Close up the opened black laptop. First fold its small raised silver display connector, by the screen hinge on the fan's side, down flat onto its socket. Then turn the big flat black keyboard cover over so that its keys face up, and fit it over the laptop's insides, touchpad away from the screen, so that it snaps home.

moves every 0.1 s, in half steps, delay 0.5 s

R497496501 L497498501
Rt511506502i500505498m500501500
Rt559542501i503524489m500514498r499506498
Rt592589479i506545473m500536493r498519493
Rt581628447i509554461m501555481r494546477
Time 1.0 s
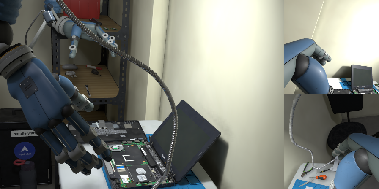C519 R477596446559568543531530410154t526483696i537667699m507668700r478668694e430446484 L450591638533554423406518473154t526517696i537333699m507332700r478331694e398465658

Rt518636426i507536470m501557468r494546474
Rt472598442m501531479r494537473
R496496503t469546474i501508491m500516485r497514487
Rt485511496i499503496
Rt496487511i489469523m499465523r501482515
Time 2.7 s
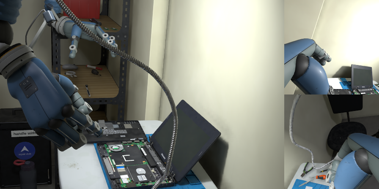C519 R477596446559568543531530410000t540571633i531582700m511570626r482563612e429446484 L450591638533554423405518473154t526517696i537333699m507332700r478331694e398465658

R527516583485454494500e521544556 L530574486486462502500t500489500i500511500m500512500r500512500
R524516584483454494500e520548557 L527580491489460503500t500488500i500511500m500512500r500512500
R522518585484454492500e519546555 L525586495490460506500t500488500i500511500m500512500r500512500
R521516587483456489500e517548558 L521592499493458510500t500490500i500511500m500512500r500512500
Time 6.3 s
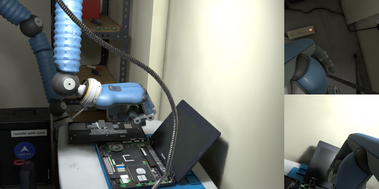C519 R509629537543586527586452516000t537571628i532577698m511570620r482565607e435487532 L446720612556539427508410458046t526461698i537389700m507390699r478388694e362574687

R512496513491488500500e509494478 L478358516482478491500
R510494512491488500500e506496483 L485356517483478489500
R509494509491490500500 L486356518486478488500
R504494509494490499500 L490370515486480488500
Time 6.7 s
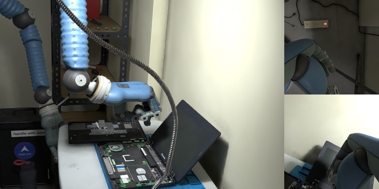C519 R512631541541588523585454526000t537571628i532577698m511570620r482565607e435487534 L434705616567532433517406472046t526461698i537389700m507390699r478388694e351568702

R502496505496492500500 L492392512488484489500
R501496503 L496426507
R501498498498498499500 L499458502495496493500
R501498498
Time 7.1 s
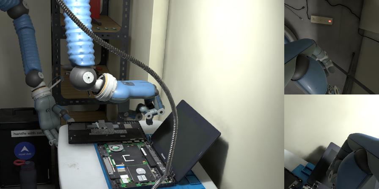C519 R515630544538590521582456537000t537571628i532577698m511570620r482565607e435484531 L430679620578525442519403484046t526461698i537389700m507390699r478388694e336558718

hold
R498496499 L498494499
hold
hold
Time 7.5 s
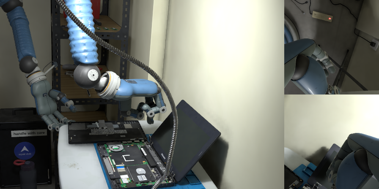C519 R515630545538591519581458541000t537571628i532577698m511570620r482565607e435484531 L429663623583520448517402490046t526461698i537389700m507390699r478388694e330554722

hold
R497496496 L499494497
R497494496 L497494496
hold
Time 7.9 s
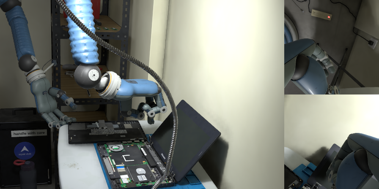C519 R515630545538591519580458542000t537571628i532577698m511570620r482565607e435484532 L429661623584518448515402491046t526461698i537389700m507390699r478388694e328554723

hold
hold
R510520503
R518540509
R527560514502500501500
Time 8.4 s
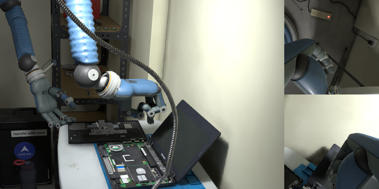C519 R515630545538591519580458542000t537571628i532577698m511570620r482565607e435483532 L429660623584517448515402491046t526461698i537389700m507390699r478388694e328554723

R527562514 L501496498
R520554510
R508544506
R497532501
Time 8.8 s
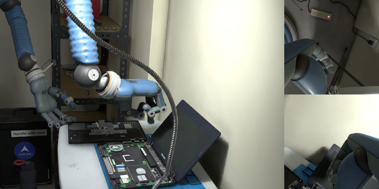C519 R517632546538591519580458542000t537571628i532577698m511570620r482565607e435486532 L429660623584517448515402491046t526461698i537389700m507390699r478388694e328554723

R492522498
R487512495
R483508494
R478502491
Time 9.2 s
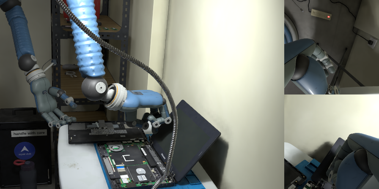C519 R520642548537591520581458542000t537571628i532577698m511570620r482565607e437494530 L429660623584517448515402491046t526461698i537389700m507390699r478388694e328554723

R475500492i499501501
R473500491
R471502490i500499500
R471506490i500497499
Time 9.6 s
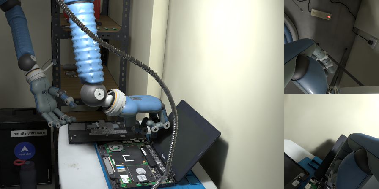C519 R519646548538591520581458541000t537571628i532577698m511570620r482565607e437499530 L429660623584517448515402491046t526461698i537389700m507390699r478388694e328554723

R471508490i500497499
R471512490i500497499
R473514491
R479516494i500497499e498526508
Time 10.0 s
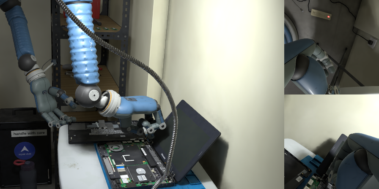C519 R515646546538590519581457541000t537571628i531579699m511570620r482565607e437499530 L429660623584517448515401491046t526461698i537389700m507390699r478388694e328554723

R483518494e499528506
R488518496e500524500
R493516496i500497499e501526498
R497516496e501524498
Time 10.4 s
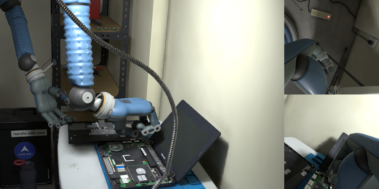C519 R510648545538590520580457541000t537571629i531578699m511570620r482565607e437500530 L429660623584517448515401491046t526461698i537389700m507390699r478388694e328554723

R499514497
R496512498i500498499
Ri500499500
hold
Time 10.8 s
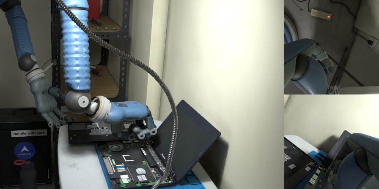C519 R508652545538591520581457541000t537571629i532577699m511570620r482565607e437504531 L429660623584517448515402491046t526461698i537389700m507390699r478388694e328554723

L499498497
hold
hold
R496498500i500498499
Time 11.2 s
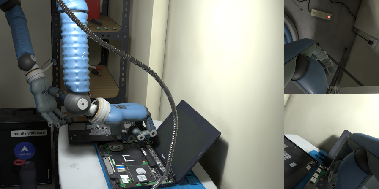C519 R508653545538590520580457541000t537570629i532577698m511570620r482565607e437505531 L429660623584517448515402491046t526461698i537389700m507390699r478388694e328554723

R490480506
R475458527498490504500i501497499
R460436552498480504500i500499500e498430495
R444434575498470504500i500501501e496432498
R436446586499464502500i499500500e494446504
R428464591501462503500i500499500e496462498
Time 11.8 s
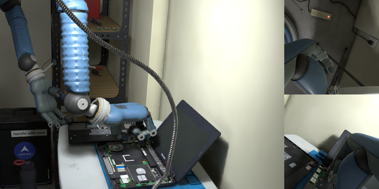C519 R508652545538590520580457541000t537571628i532577698m511570620r482565607e437504532 L429660623584517448515402491046t526461698i537389700m507390699r478388694e328554723

R429476594501462503500i500499500e500474491
R427488595503460504500i500501500
R428492596504460502500i500501500e504500493
R426502597504458502500i500499500e508508484
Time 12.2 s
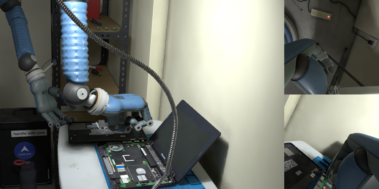C519 R503645552536591522577458548000t537571629i532577698m511570620r482565607e436495532 L429660623584517448515401491046t526461698i537389700m507390699r478388694e328554723

R428508596504458500500i500501500e507520490
R431520591507456499500i500501500e504538502
R437530580507458499500i500499500e500554513
R455536558507466499500e502558510
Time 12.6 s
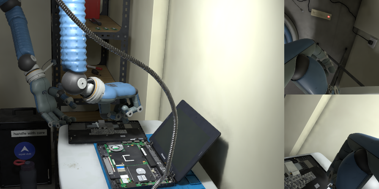C519 R491640568530591528565459564000t537570629i532577699m511570620r482565607e435489533 L429660623584517448515401491046t526461698i537389700m507390699r478388694e328554723

R472532533505476498500i500499500e503558508
R486520513504486500500e504542502
Re503526499
hold
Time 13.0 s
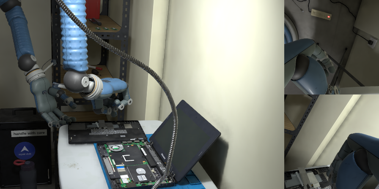C519 R479642585522591535548459577000t537571628i532577698m511570620r482565607e435490534 L429660623584517448515402491046t526461698i537389700m507390699r478388694e328554723

Ri500499500
hold
hold
R499518497
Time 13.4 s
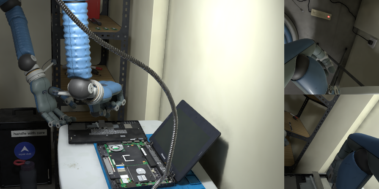C519 R473648593517590540534457583000t537571628i532577699m511570620r482565607e435498536 L429660623584517448515401491046t526461698i537389700m507390699r478388694e328554723

R496534498
R496542500
R495530504501500498500
R494514515
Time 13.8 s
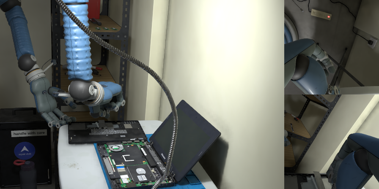C519 R473648593516590541534456583000t537570629i532577699m511570620r482565607e435499535 L429660623584517448515401491046t526461698i537389700m507390699r478388694e328554723

R492502529e503512495
R486498549498500499500e503504495
R486496562e498502504
R484494571e496504507
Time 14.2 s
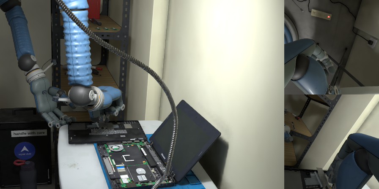C519 R472654593516590541534456583000t537570629i532577698m511570620r482565607e435505535 L429660623584517448515402491046t526461698i537389700m507390699r478388694e328554723

R484494575e500510500
R483494572e499512502
R482496570
R484496557e494516512
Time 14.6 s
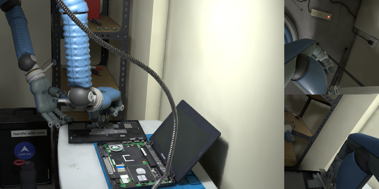C519 R471655599516590541534456583000t537570629i532577698m511570620r482565607e435506535 L429660623584517448515402491046t526461698i537389700m507390699r478388694e328554723

R489492544e499514502
R493476519e512498477
R500456500
R509428487503504504500
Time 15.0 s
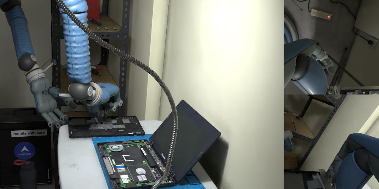C519 R469655611516590540534457584000t537570629i532576698m511570620r482565607e435505536 L429660623584517448515402491046t526461698i537389700m507390699r478388694e328554723

R524408479502508505500 L499496497499500497500
R543398468500510509500 L505496498499502497500
R560396457500510509500 L513496496499502497500
R577400445499510511500 L523496494499502497500
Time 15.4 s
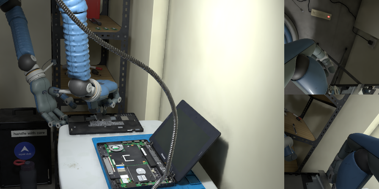C519 R467654619517590540534457584000t537570629i532577698m511570620r482565607e435506537 L429660623584517448515401491046t526461698i537389700m507390699r478388694e328554723

R587404439500510509500 L527496491
R595412434500510509500 L528494490
R595414434499508506500 L525494490501502498500
R595418432499508506500 L522494493501502498500
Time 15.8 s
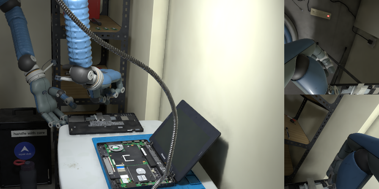C519 R473637614516591539540458582000t537570629i532577698m511570620r482565607e436489530 L430660623583516447513401492046t526461698i537389700m507390699r478388694e328555723

R592424435499508506500 L516496495
R575438446500508504500 L511496497
R554454460 L505496496498500499500
R527474478
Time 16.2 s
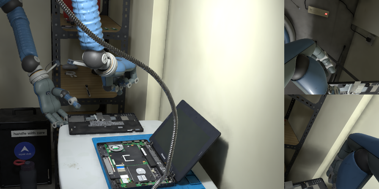C519 R486624605514592538546460580000t537570629i532577698m511570620r482565607e437479522 L434660621583515447513401492046t526461698i537389700m507390699r478388694e330555722

hold
hold
L498498499
hold
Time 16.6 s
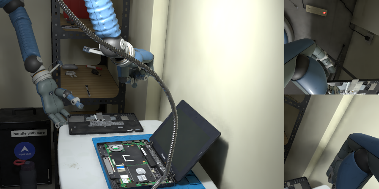C519 R501613595512592537550462578000t537570629i532577698m511570620r482565607e438471511 L437660621583514446512401492046t526461698i537389700m507390699r478388694e333555721

hold
hold
hold
hold
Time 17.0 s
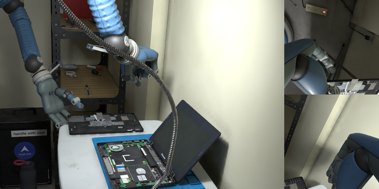C519 R503611594512592537551462577000t537570629i532577698m511570620r482565607e438469508 L437659621583513446511401493046t526461698i537389700m507390699r478388694e332555721

L496498498
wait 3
L517496484501498498500t500494500i500505500m500503500r500504500
L532496472501496498500m500504500r500505500
L544496462499494497500t500494500i500506500r500505500
L543498464501494498500t500495500i500506500m500504500r500505500
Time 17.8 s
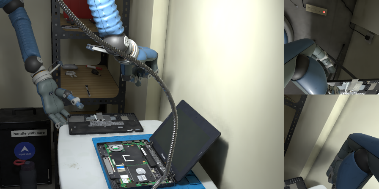C519 R503611594512592537551462577000t537570629i532577698m511570620r482565607e438469508 L437660621583514446511401493046t526461698i537389700m507390699r478388694e332555721

L536498469500494500500t500496500i500506500m500504501r500505500
L528498476500496500500t500496500i500506500m500504501r500505500
L519498485t500496500i500506500m500505500r500505500
Lt500495500i500506500m500506500r500505500
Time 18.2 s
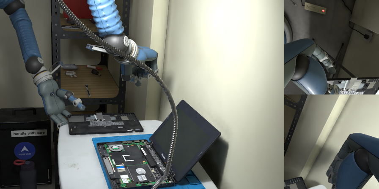C519 R503611594513592537551462577000t537570629i532577698m511570620r482565607e438469508 L440659618584513447511401493037t526456698i537393700m507393699r478392694e334557720

Lt500495500i500506500m500506500r500505500
Lt500495500i500506500m500505500r500505500
Lt500495500i500506500m500506500r500505500
Lt500495500i500504500m500506500r500505500
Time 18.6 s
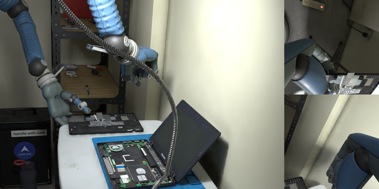C519 R503611594512592537551462577000t537570629i532577698m511570620r482565607e438469508 L447660614585512449510401493026t527451698i537401700m507397700r478398694e340560715

Lt500495500i500500499m500506500r500505500
Lt499495499m500506499r500505500
Lt499495500m500501500r500505500
Rt499501504i499507502m500500501 Lt500496500m500500499r500500499
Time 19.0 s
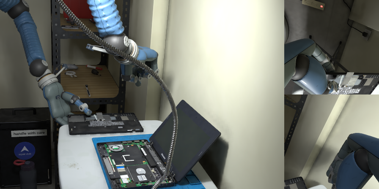C519 R503611594512592537551462577000t537570629i532577698m511570620r482565607e438469508 L448660613585512450510401494013t527445698i537408700m507404700r478405694e341560714

Rt496495532i496540506m499506518r499500508 Lt500496500i500499500r500498500
Rt495465561i497580499m497541551r497515542 Lt500499499i500501500m500503499r500501499
Rt495419559i503606478m496590557r495572571 Lr500501500
Rt493388514i508585469m498612534r493624552 Lt500499499i500502500m500504499
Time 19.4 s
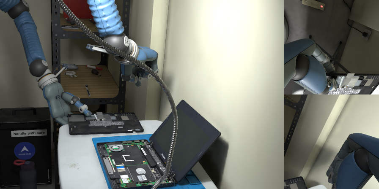C519 R503611594512592537551462577000t537570629i532577698m511570620r482565607e438469508 L448660613585512449510401494003t527439698i537409699m507411700r478411694e341560714

Rt498413485i508547473r498615517 Lr500501500
R497496496t497457478i505517487r503563491
Rt498488488m500519493r503522491 Lm500503499
Rr502509495
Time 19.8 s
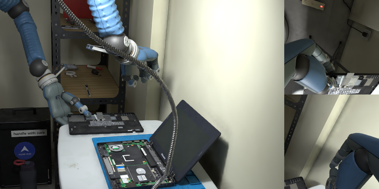C519 R503611594512592537551462577068t532537689i529652700m507609672r479581653e438469508 L448660613585512449510401493002t526437698i537409699m507411700r478410694e341560714

Rt499498498 Lt501491497i500504498m500505498r500502499
Rr500503498 Lt503477491i500512495m501508496r500504499
Lt504464484i499519492m501512494r501505498
Lr501505498
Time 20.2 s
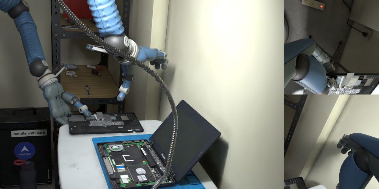C519 R503611594512592537551462577154t528451675i537700673m507690678r477694672e438469508 L448660613585512449510401493001t526437698i537410699m507411700r478410694e341560714

Lm501512495r501505498
hold
R493490492 L496492498
R484478478499502502500 L497478496
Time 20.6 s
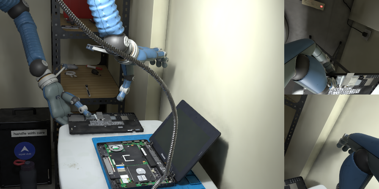C519 R503611594512592537551462577154t527449672i537700672m507701673r478701667e438469508 L448660613585512449510401493000t527435697i537412698m507412699r478412694e341560714

R471458456499504502500 L498456495
R456436432500506504500 L499428488497500501500
R445424418499508506500 L498410481491498504500
R444422417498508508500 L497400471478496509500
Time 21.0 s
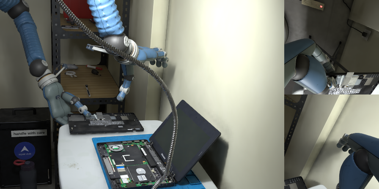C519 R503611594512592537551462577154t527449672i537700672m507701673r478701667e438469508 L448660613585512449510401493000t527435696i536412698m508412699r478412693e341560714

R445430427498508508500 L498404465465494511500
R454440436498506508500 L499410459457492514500
R457448444498506508500 L499418454454492515500
R463454450498506508500 L499424450452494514500
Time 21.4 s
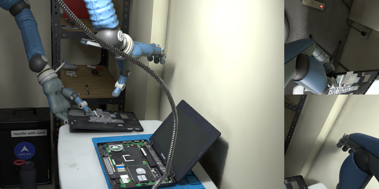C519 R498602584513592536554463575154t527449672i537700672m507701673r478701667e434458503 L447651612586512450511401495000t527435697i536411698m508413699r479415692e342555717

R464458452498506508500 L498430447453494512500
R468460457498506508500 L495436444453494512500
R470462458498506508500 L493442443453496512500
R473464461498506508500 L494444441453496512500
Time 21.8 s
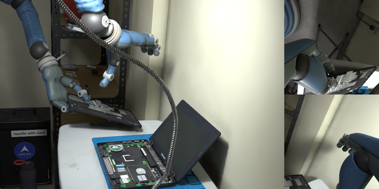C519 R490592574513593535559464573154t527448672i537701672m507701673r478701667e429447497 L447637607587510451519403513000t527435697i536411698m508413699r479415692e343549720

R473466461499506506500 L495448439454496510500i500519493r500501500
R474468464499506506500 L496450437454496510500
R475470465499506506500 L494454436454496510500
R476472468 L494456436453498512500
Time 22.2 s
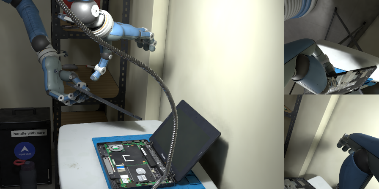C519 R485585566511593534563467570154t527448672i537701672m507701673r478701667e424438492 L447626598588506453527412539000t527435697i536411698m508413699r479415692e342547721

R477474470497504505500 L492458437453498512500
R479476471497506505500 L493460438453498509500
R478476473497506505500 L494462436453498509500
R478478473500506504500 L493464436453500509500
